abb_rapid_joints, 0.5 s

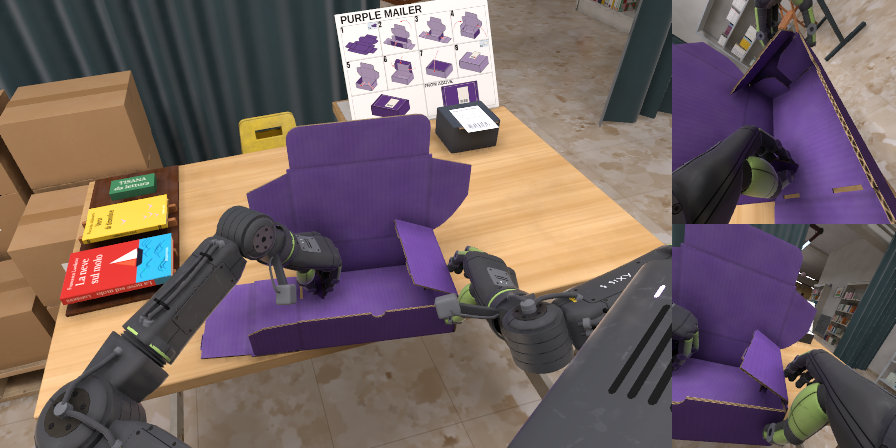R joints 102 16 -99 126 34 -93 128, 450 45 872, 43 31 -85, 90 -18 39, 70, tips 14 2 124, 17 87 125, 4 87 125, -12 82 122, -27 84 109. L joints 75 63 -63 101 94 -66 -34, 509 265 825, 20 11 -97, -43 90 1, 0, tips 16 -42 124, 24 -56 125, 4 -52 124, -12 -49 120, -25 -50 108. Torso joints 227. Base. Camera -73 186 1461, 76 5 -64, 1 -100 -6
T_ROB_R: MoveAbsJ [102.2,16.4,-99.1,126.2,33.7,-93.1,127.5], vmax, fine, tool0;
T_ROB_R: g_MoveTo 69.9;
T_ROB_R: Set_thumb [14.2,2.3,124.4];
T_ROB_R: Set_index [17.4,86.9,125.1];
T_ROB_R: Set_middle [3.8,87.4,125.4];
T_ROB_R: Set_ring [-12.4,82.3,121.9];
T_ROB_R: Set_little [-27.4,84.2,109.4];
T_ROB_L: MoveAbsJ [74.6,63.1,-63.4,100.8,93.7,-66.3,-34.0], vmax, fine, tool0;
T_ROB_L: g_MoveTo 0.0;
T_ROB_L: Set_thumb [15.5,-41.8,123.7];
T_ROB_L: Set_index [23.9,-55.6,125.5];
T_ROB_L: Set_middle [3.8,-51.5,124.5];
T_ROB_L: Set_ring [-12.1,-49.1,120.2];
T_ROB_L: Set_little [-25.4,-50.2,108.4];
Set_torso [226.6];
Set_base [0.0,0.0,0.0];

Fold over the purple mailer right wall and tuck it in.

T_ROB_R: MoveAbsJ [107.7,1.3,-100.5,112.8,49.4,-106.5,119.4], vmax, fine, tool0;
T_ROB_R: g_MoveTo 67.9;
T_ROB_R: Set_thumb [15.5,4.3,124.7];
T_ROB_R: Set_index [20.6,86.7,125.7];
T_ROB_R: Set_middle [3.9,86.8,125.4];
T_ROB_R: Set_ring [-12.4,82.1,121.9];
T_ROB_L: MoveAbsJ [73.8,62.7,-64.0,100.5,94.1,-66.4,-34.4], vmax, fine, tool0;
T_ROB_L: Set_thumb [18.9,-72.1,108.6];
T_ROB_L: Set_index [19.9,-38.1,117.7];
T_ROB_L: Set_middle [4.5,-44.0,121.1];
T_ROB_L: Set_ring [-12.0,-48.7,120.0];
T_ROB_L: Set_little [-27.1,-50.3,108.5];
Set_torso [225.2];
Set_base [-0.1,-0.1,0.0];
